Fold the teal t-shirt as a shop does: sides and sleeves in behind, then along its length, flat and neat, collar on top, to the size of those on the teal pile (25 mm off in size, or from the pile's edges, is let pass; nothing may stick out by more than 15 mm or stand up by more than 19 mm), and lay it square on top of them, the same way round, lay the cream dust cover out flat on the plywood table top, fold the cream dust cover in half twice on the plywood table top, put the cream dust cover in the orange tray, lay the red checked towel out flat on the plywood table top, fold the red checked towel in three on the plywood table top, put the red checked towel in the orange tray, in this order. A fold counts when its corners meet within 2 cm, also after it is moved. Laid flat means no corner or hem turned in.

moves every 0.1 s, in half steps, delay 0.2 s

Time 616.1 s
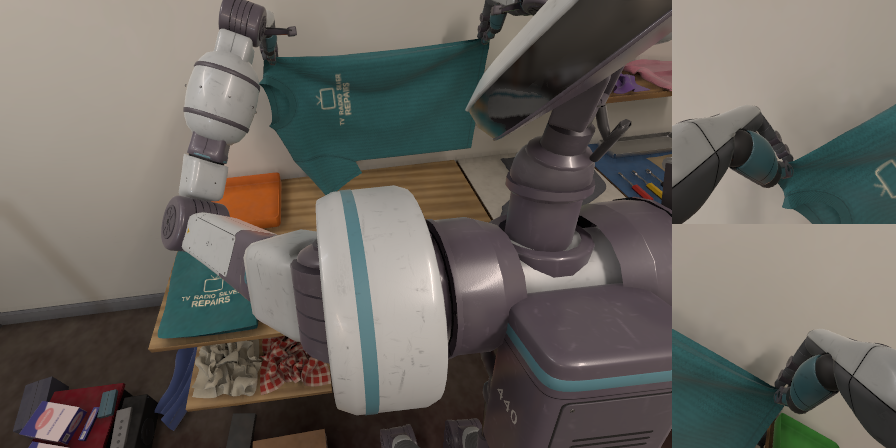C544 R599585524496588547493453588000t522543654i530563655m505562654e688557394 L447586509496588547507547412000t522453654i530435656m504441653e414627384

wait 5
R502504508 L498502508
R502508515 L496508518500498500500
R502516515 L496516518
R501520506 L499522507
R503526480 L501526481500500500500
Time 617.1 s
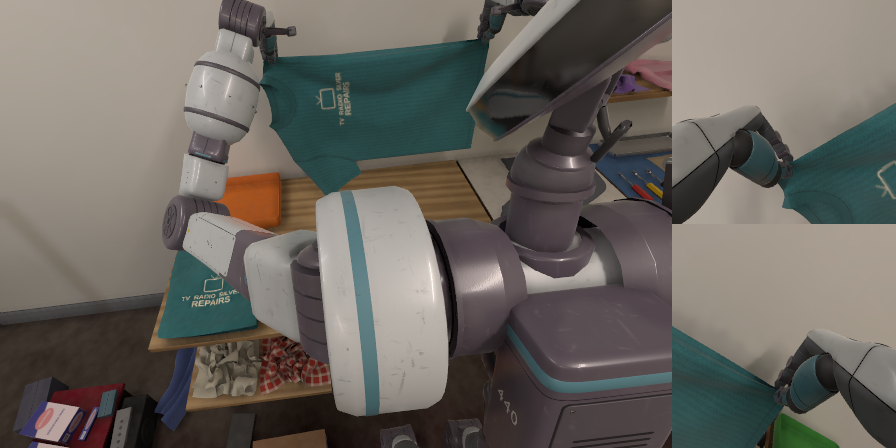C544 R599586525496588547492453588000t522543654i530563655m505562654e687557395 L446587511496588547507547412000t522453654i530435656m504441653e415628385

R503528457502500499500 L502528458
R504532445 L504530445
R503532448e523512476 L503532448
R504536454 L504536454
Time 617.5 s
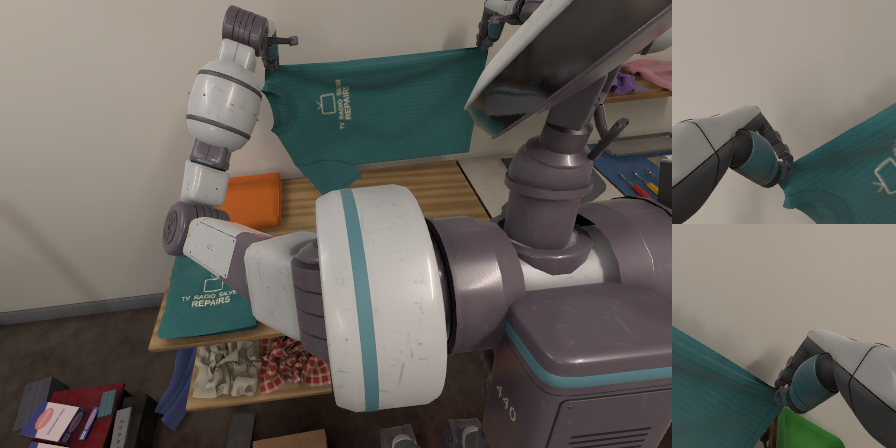C544 R599592521496588547492453588000t522543654i530563655m505562654e691561392 L447593507496588547508547412000t522453654i530435656m504441653e412632378

R503538460 L503538460
R504542459 L503540460
R503538457 L504538459
R505534456 L505536456
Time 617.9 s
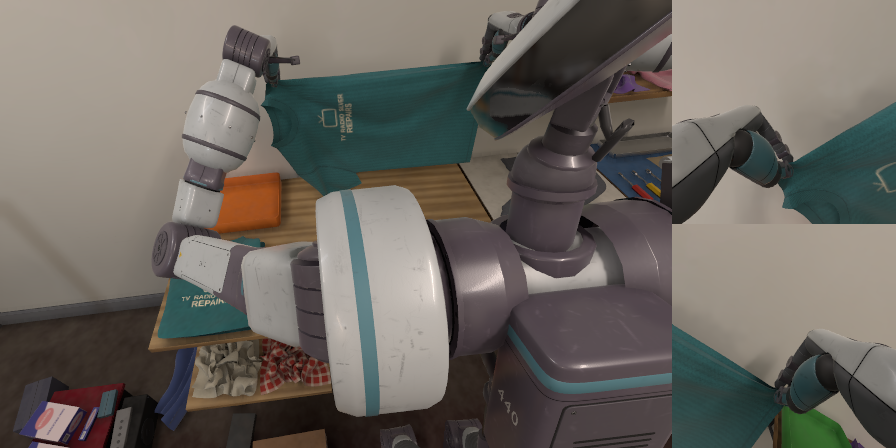C544 R600599512496588547492452588000t522543654i530563655m505562654e696565388 L447600498496588547508547412000t522453654i530435656m504441653e409638369

R503536457e516510480 L504538454
R503538457 L503538457
R502538458 L503540460e480512452
R502540458 L503540460
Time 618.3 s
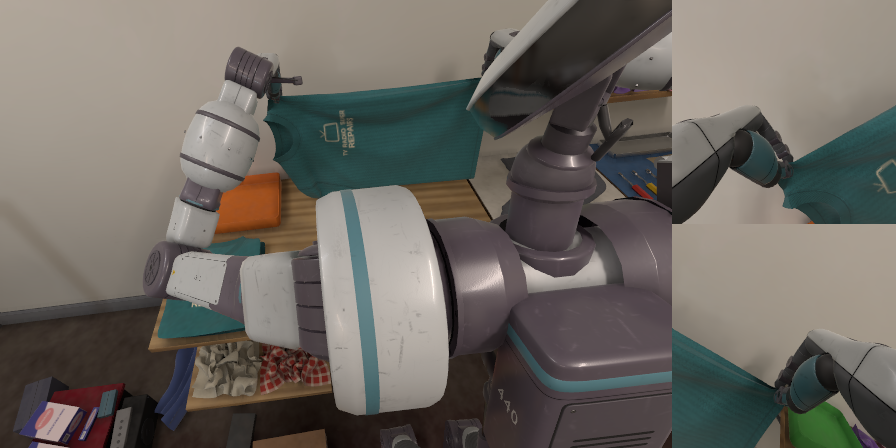C544 R601607503496588548492452588000t522543654i530563655m505562654e699568383 L448608489496588547508547412000t522453654i530435656m504441653e406642360

R504538459 L503538460
R504538459 L504538459
R504540459 L504538459
R502538458 L503538457
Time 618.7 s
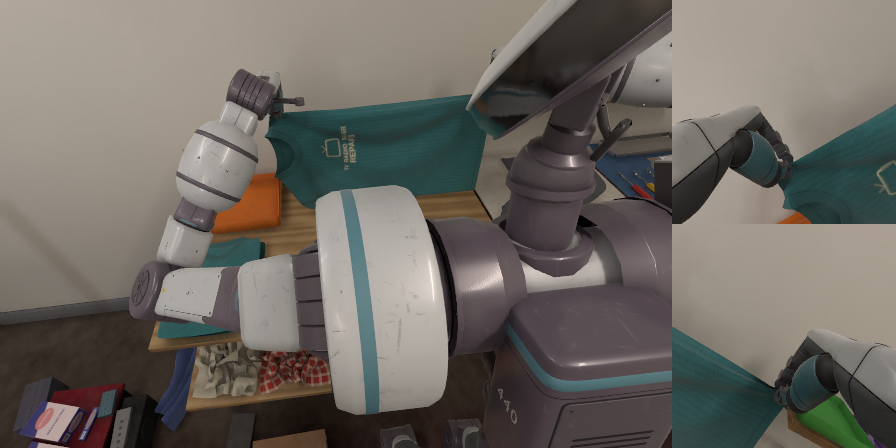C544 R602615495496588548492452588000t522543654i530563655m505562654e703572379 L449616481496588547508547412000t522453654i530435656m504441653e402645349

R504538459 L503538460
R503538460e513510479 L504540459
R503540460 L503540460
R503538460 L503540460
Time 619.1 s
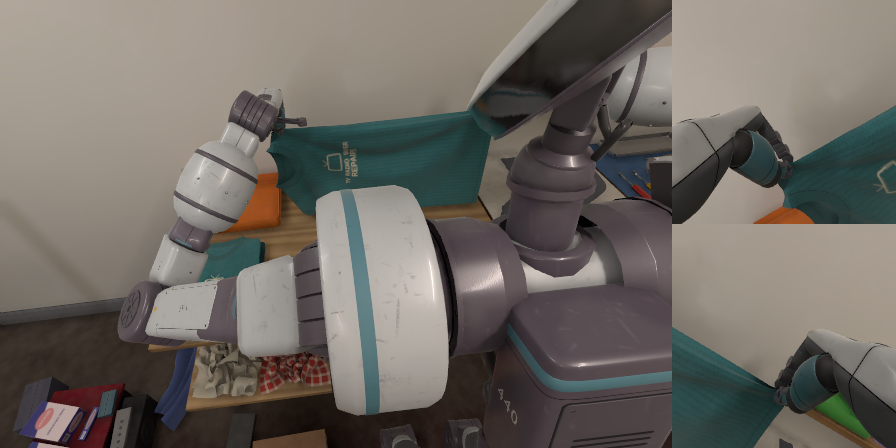C544 R603623486496588548492452588000t522543654i530563655m505562654e706576374 L449624472496588547508547412000t522453654i530435656m504441653e400648339

R503542457 L504542459497500499500
R503540460498500501500 L503538460
R505540460 L503538460
R503540460 L503542460
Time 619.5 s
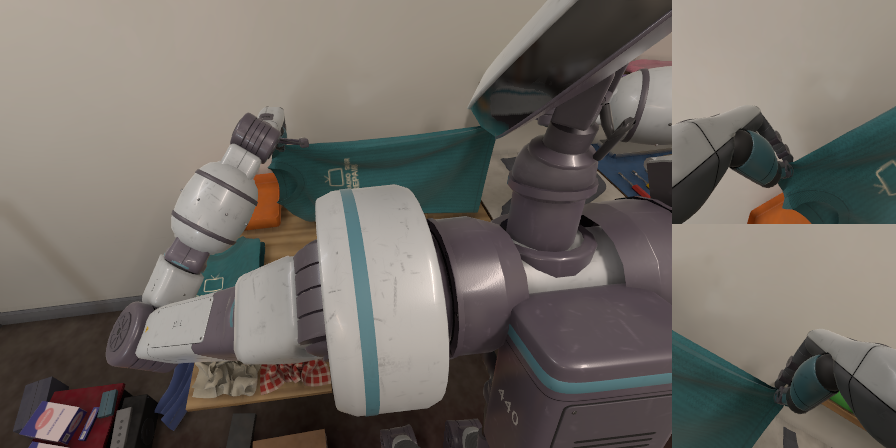C544 R603631478496588547492452588000t522543654i530563655m505562654e708579370 L450632464496588547508547412000t522453654i530435656m504441653e399650328

R503538460 L504540459
R503538460 L503540460
R504540459e510512481 L504540461
R503540460e509508483 L504540461
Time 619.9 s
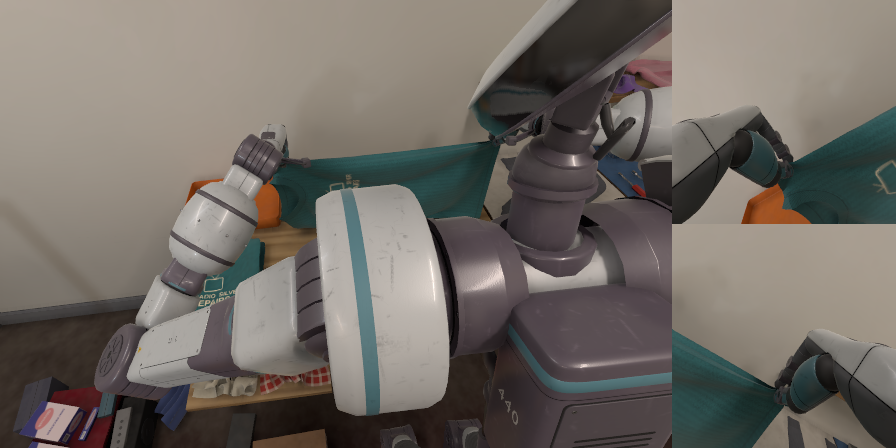C544 R604639470496588547493453588000t522543654i530563655m505562654e710583366 L451640456496588547508547412000t522453654i530435656m504441653e398652317

R503540460e509512483 L504540459
R503538460e509510483 L503540460
R504542459500500500500 L504540459
R503538460 L504538461502500499500
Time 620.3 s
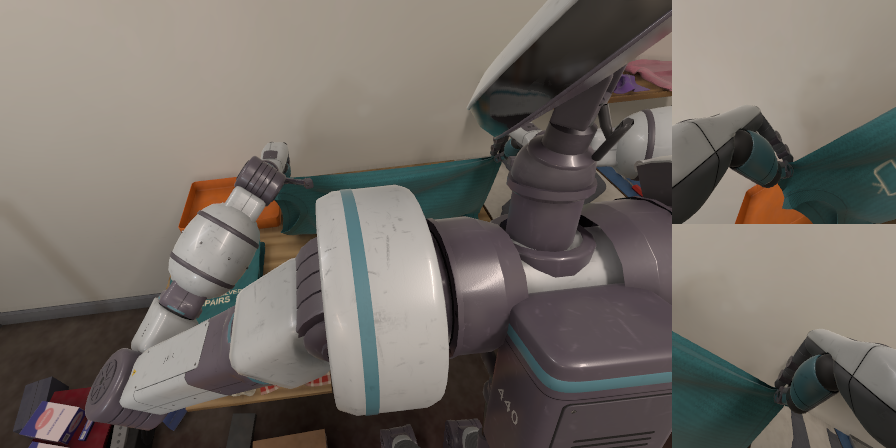C544 R604647461496588547493453588000t522543654i530563655m505562654e712585363 L451648447496588547508547412000t522453654i530435656m504441653e399655305

R503540460 L504540461
R504540459500500500500 L503542460
R504540459 L503540460501500502500
R504540461502500499500 L504540459
